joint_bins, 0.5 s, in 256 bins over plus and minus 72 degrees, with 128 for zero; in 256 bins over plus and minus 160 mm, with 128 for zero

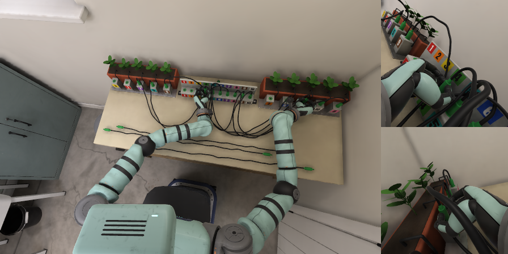R joints 45 49 -21 72 147 80 -55, 688 -513 80, 89 -16 -42, -18 -98 -2, 4, tips 15 27 90, 15 48 92, 6 38 52. L joints 77 4 -76 53 131 95 -17, 688 -48 70, 93 -37 -7, -37 -93 0, 3, tips 16 -28 90, 15 -49 92, 6 -38 52. Torso joints 215. Base. Camera 249 -139 940, 25 15 -96, 18 -98 -10

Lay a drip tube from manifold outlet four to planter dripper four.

128 127 128 126 127 127 130 0 128 134 125 129 123 124 128 128 128 128 128 129 128 130 126 126 0 128 128 128 128 128 128 128 128 128 128 128 128 128
